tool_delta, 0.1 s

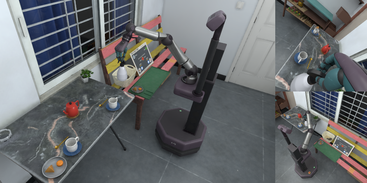R -73 705 1287, 0 100 0, -58 0 -82, 7, tips 15 35 124, 23 58 126, 6 58 125, -10 43 56, -22 42 51. Base. Camera 1771, 4 62 79, 100 -7 0

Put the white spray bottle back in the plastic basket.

R500500499500500500493t502525489i498486494m500487494r500500500l500500500 B496471500
